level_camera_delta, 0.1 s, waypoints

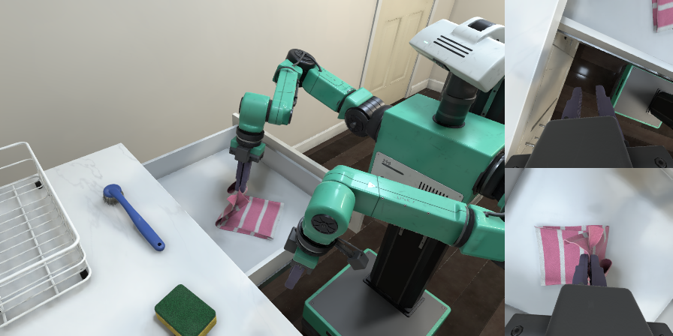R -30 607 695, -16 98 -13, -92 -10 39, 3. L 84 601 409, -17 98 14, 39 -6 92, 20. Camera 1500, 0 62 79, 100 0 0

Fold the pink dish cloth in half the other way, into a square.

R525529493500500501497 L499500500
